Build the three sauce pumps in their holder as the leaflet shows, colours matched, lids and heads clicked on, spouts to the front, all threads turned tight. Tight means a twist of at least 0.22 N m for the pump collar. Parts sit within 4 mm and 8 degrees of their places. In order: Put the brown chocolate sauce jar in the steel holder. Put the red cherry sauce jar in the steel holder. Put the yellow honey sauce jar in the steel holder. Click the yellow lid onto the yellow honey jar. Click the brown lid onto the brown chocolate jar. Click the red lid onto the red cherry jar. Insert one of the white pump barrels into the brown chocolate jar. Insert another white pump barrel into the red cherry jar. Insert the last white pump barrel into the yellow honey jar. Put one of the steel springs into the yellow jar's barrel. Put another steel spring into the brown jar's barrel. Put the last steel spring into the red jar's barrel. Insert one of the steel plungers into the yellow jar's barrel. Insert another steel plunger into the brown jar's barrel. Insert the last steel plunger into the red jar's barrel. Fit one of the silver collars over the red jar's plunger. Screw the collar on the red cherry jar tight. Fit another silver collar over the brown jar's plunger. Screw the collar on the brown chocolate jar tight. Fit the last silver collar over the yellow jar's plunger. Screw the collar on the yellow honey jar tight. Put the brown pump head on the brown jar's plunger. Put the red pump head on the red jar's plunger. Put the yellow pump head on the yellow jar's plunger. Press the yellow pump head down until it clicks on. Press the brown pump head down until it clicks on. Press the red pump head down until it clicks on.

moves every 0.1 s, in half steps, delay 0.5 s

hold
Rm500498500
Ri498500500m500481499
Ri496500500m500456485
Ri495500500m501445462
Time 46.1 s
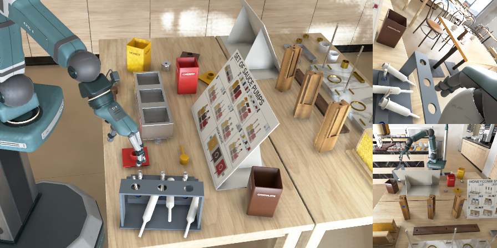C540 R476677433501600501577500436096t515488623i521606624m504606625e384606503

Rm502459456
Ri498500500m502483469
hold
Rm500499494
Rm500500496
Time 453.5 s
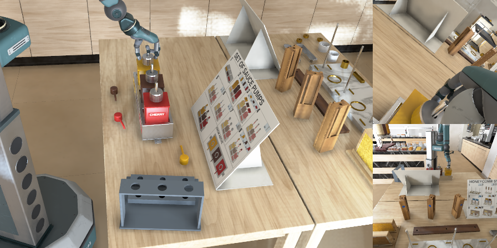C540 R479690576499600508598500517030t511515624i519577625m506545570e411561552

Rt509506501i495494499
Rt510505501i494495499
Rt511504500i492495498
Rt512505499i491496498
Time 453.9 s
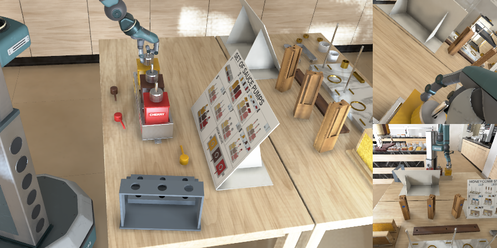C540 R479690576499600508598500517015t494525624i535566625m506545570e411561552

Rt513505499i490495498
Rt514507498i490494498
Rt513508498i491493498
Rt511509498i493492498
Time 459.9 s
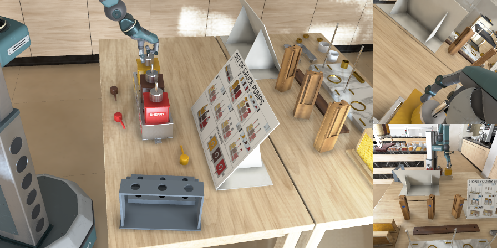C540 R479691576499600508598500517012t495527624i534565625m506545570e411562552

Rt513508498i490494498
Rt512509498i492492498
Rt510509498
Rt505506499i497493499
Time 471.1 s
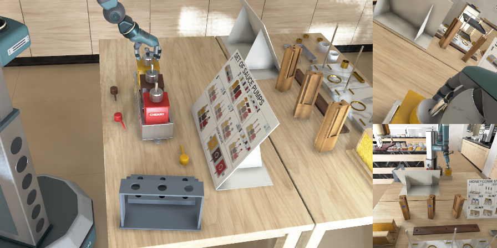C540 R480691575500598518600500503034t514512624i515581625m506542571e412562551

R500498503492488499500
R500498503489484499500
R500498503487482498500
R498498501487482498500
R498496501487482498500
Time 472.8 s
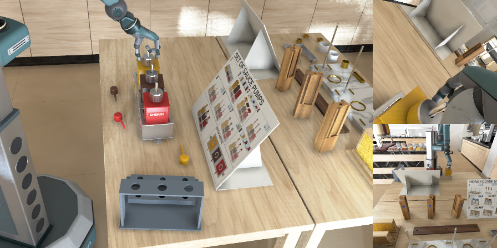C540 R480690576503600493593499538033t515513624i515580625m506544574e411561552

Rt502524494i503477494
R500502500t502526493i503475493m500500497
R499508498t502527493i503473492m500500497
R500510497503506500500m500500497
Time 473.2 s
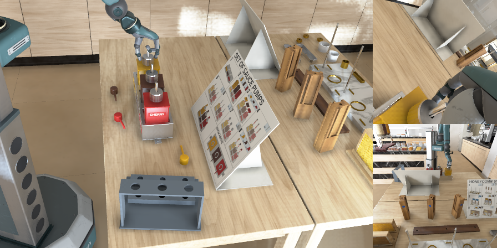C540 R480690576503600492592500539027t515518624i515576625m506544574e410561552

R500510497508512504500m500500497
R502508496512518505500m500500497
R502508496514522504500
R500508494515524506500t506527493m500500497
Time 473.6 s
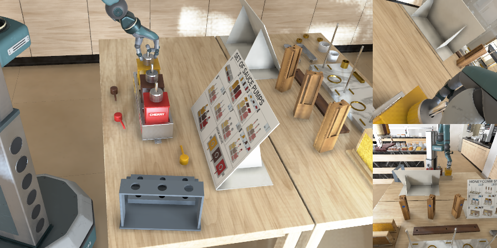C540 R480690576503600492592500539023t515521624i515574625m506544571e411561553

R502508493517524504500
R502510493517524504500t508527493m500500497
R501508492515524503500
R501508492517524501500t510527493m500501498
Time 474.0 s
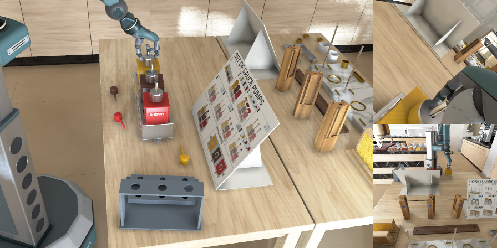C540 R480690576501600498595500530023t512521624i515573625m506544567e411562552

R501508492517524501500
R499508493517524501500t512527493
R501508492514522501500
R501508492511516501500
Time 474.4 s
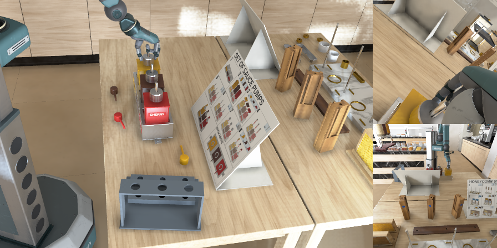C540 R480691576499600509599500515022t510521624i516573625m506544564e411562552

Rt514527493i502475493
hold
hold
R500506494497498500500t515528492
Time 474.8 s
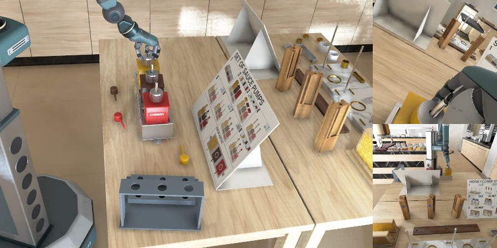C540 R480691576501598521600499499023t509521624i516572625m506545563e412562551

R502506496493492501500
R502504496490490501500
R502504496491490502500t511521495i501481495
Rt503507499i500493499
Rt498499500i500501500
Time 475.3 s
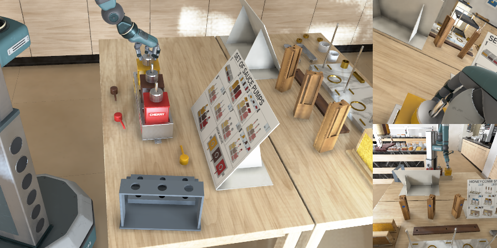C540 R480691576502597524600500495023t509521624i516572625m506545563e412562551

R502504496500500500500t499497500i501503500
Rt499496500i500505500
R500502497t502493500i500508500m500499505
Rt504494500i500505500m500499506
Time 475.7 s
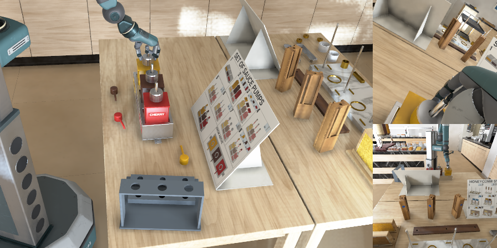C540 R480691576500598518600500503023t512521624i516572625m506545563e412562551

Rt504497500m500500506
Rt503500500m500500506
Ri499500500m500500505
Rm500499504
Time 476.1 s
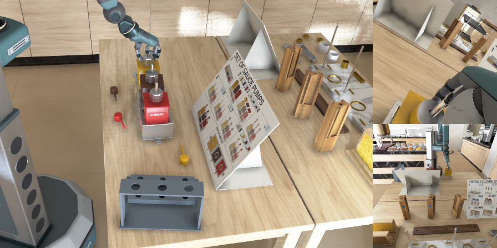C540 R480691575500599517600500504028t510517624i516576625m506545563e412562551

Rm500500502
hold
hold
R500500500496494498500
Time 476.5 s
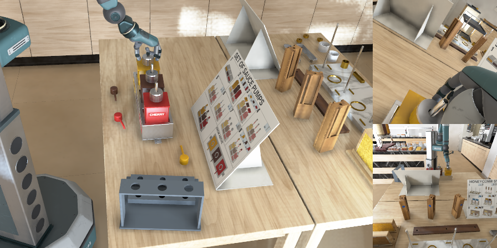C540 R480691575500598517600500503035t514512624i516581625m506544570e412562551

R498498501490488498500
R500498503487482498500
R500498503487482498500
R500498503487480498500
R500496503486480496500
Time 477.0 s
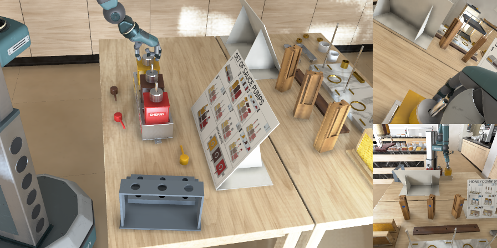C540 R480691575500599517600500504035t515513624i515581625m506544574e412562551

R498496504486480496500
R498498504487480498500
R500498503487480498500
R500498503487480498500
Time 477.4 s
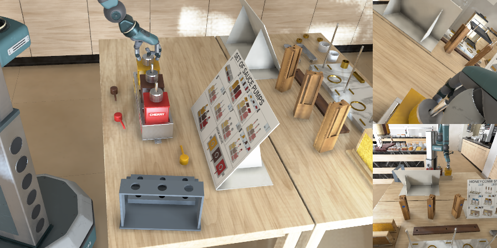C540 R480691575500600510599499514035t515513624i515581625m506544574e412562551

R500496503487482498500
R498498501490486498500
R498498501494492500500
R498500501497496500500
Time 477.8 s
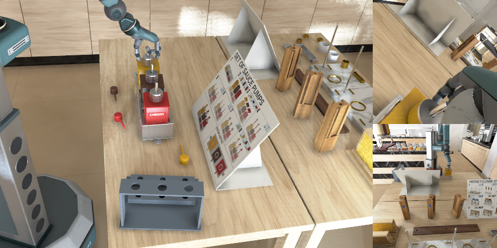C540 R480690576502600500596498528035t515513624i515581625m506544574e411561552

hold
R500500500t500506500i500494500
Rt501504500i501497500
Rt501513499i501488499m500500498
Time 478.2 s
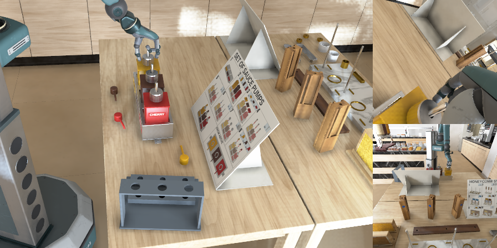C540 R480690575504600492592500540035t515513624i515581625m506544574e410561552

Rt502523495i503477495m500500497
Rt502530492i503471492m500500497
Rm500500497
Rt503530492i504470491m500500497
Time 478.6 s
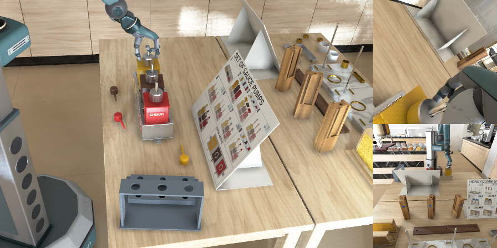C540 R480690576504599490591500542033t515514624i515579625m506544574e410561553

R500506500t503530491m500500497
R500512500503502500500m500500497
R499512498504508502500m500500497
R499510498508514504500
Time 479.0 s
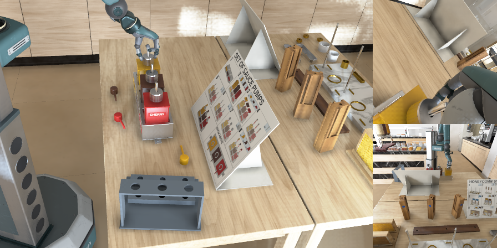C540 R480690576504599490591500542023t515521624i515574625m506544571e410561553

R502510499512518505500t504529491i502469490m500500497
R500510497512520505500
R500510497512520505500
R500510494514522504500t509529491i505470491m500501498
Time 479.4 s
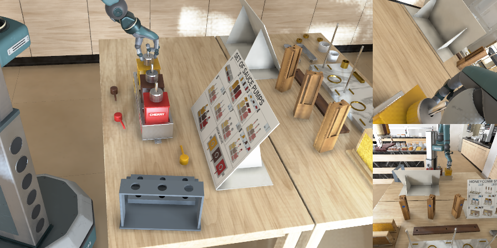C540 R480690576505600491591499540022t515522624i517574625m506544567e411561553

R500510494514524504500
R500510494515524503500
R500510494515522503500
R499510496515522503500t513529491
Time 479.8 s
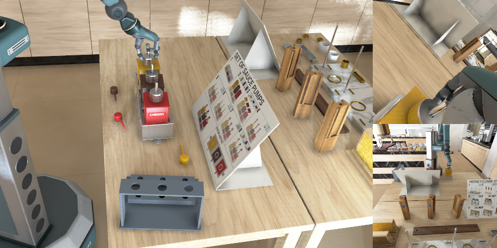C540 R480690576501600499596499529022t511522624i514573625m506544564e411562552

R499510496515522503500
R500510494515522503500t516529492i500470490
R500510494514520501500
R500508494513516500500t516530491
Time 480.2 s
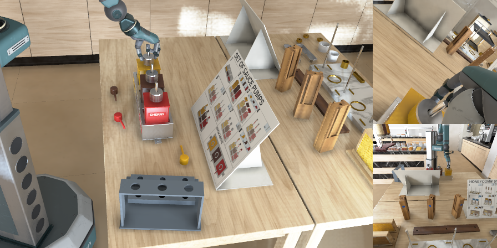C540 R480690575500600510599499514022t508522623i519573625m506545563e411562552

R499508493507510499500
R500508494503506500500
R502508496501504502500t517531490i501471490
hold
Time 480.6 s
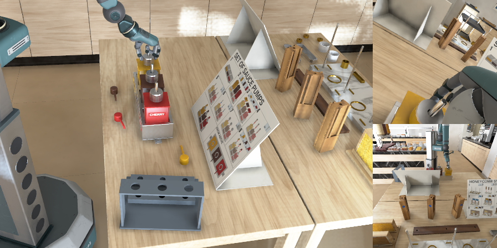C540 R480691576500598520600500500022t509522623i518573625m506545563e412562551

hold
R500506494496498501500t516531490i503473491
R500506494493492501500t516530491i503474493
R502504496491490502500
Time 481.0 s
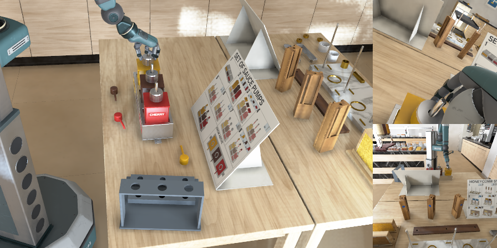C540 R480691576502597524600499495022t510521623i517573625m506545563e412562551

R502504496491492502500t512522495i503481496
R502504496496496501500t503508499i501493499
R502504496498500501500t498499500i500501500
Rt498497500i500503500
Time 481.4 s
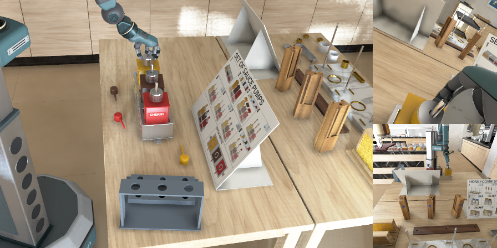C540 R480691576501598522600499498023t512521624i514572625m506545563e412562551

Rt499496500i500505500
Rt501492500i500508500m500499505
Rt501494500i500505500m500498507
Rt502497500m500498507
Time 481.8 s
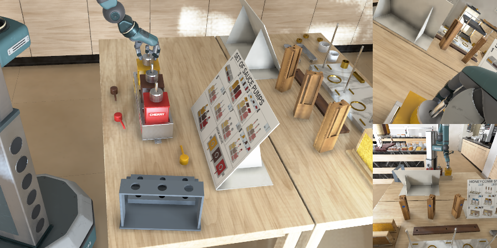C540 R480691576500598518600499504025t514519624i515573625m506545563e412562551

Ri501500500m500500506
Rt501501500m500500505
hold
hold
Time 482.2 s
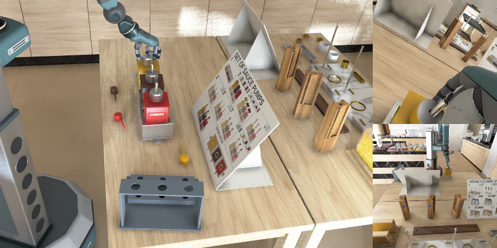C540 R480691575500598518600500503034t513513624i514580625m506544565e412562551

R500478500
R499452498
R497432500
R493426501500498500500t501505500i500495500
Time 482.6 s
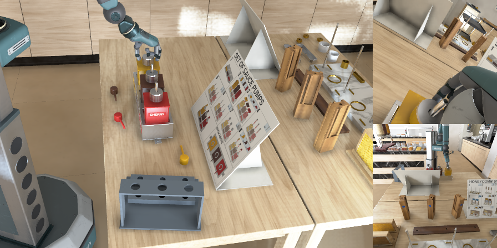C540 R480691575500598518600500503035t515512624i515581625m506543573e412562551

R479430500497494500500t501508500i501492500m500500499
R457442499494488500500t500504500i500496500m500501500
R431470498489482499500t501510499i501490499m500500499
R411500497486476499500t500499500i500501500m500500501
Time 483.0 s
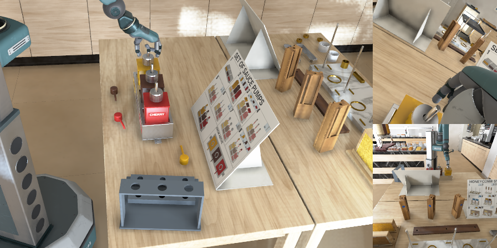C540 R480685575500598518600500503034t515513624i515581625m506543574e409559550

R402518496486476499500
R407526495487476498500i499505501
R422540495489480499500
R441558498492484499500
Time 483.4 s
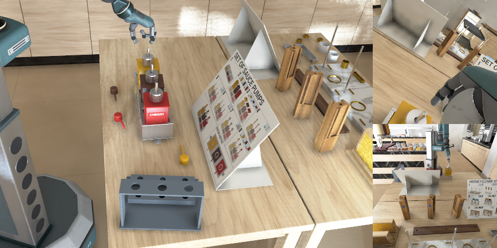C540 R474672575500599514600499508026t515518624i516575625m506544574e397550548

R460582499494490500500
R473598499496492501500
R482606500
R487606500
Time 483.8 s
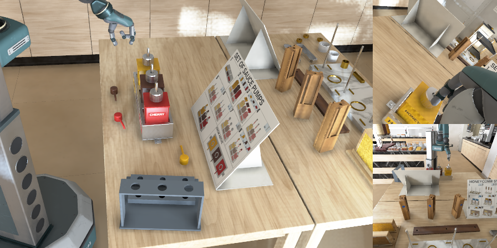C540 R455676573500600505597499525027t515518624i515576626m506543574e389546547

R493604501499498498500
R496598498
R497582500
R497560500
